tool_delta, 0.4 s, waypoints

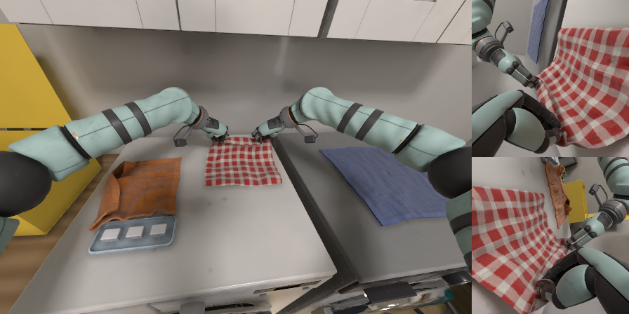R 106 305 473, -7 85 52, -99 1 -13, 0, tips 13 37 102, 17 50 104, 4 48 104. L -51 304 460, -7 85 52, -99 0 -13, 0, tips 14 -36 102, 18 -47 105, 4 -47 105. Base. Head -8 22. Camera 472, 3 64 77, 100 -4 0

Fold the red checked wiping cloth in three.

R513503442500501500500t501508497i500493498m500498499 L514503443500501500500t501492496i499510496m500503499 B500500500
